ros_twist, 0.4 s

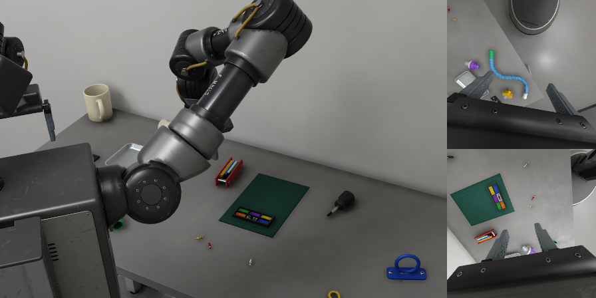R 394 -421 201, 0 0 -100, -64 76 0, 54. L 456 -34 308, 0 0 -100, 0 100 0, 110. Camera -896 -197 1106, 81 -17 -56, -25 -97 -6

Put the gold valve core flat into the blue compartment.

right_twist: {linear: {x: -0.050, y: 0.059, z: -0.171}, angular: {x: 0.00, y: -0.01, z: 1.07}}
right_gripper: {position: 0.032}
left_twist: {linear: {x: 0.000, y: 0.000, z: 0.000}, angular: {x: 0.00, y: 0.00, z: 0.00}}
left_gripper: {position: 0.110}
